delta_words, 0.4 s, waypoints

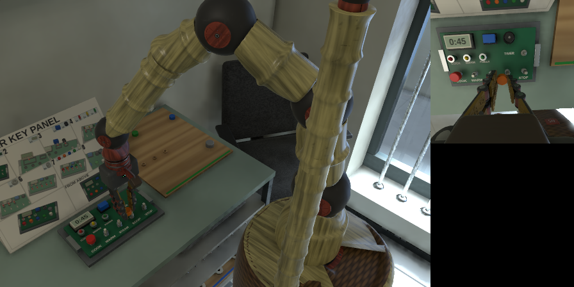R -236 864 760, 0 100 1, 70 -1 71, 23. Base. Camera 946, 1 63 78, 100 -2 0

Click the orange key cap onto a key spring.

R left 47 down 3 near 43 tipaway 0 close 8 B500500500
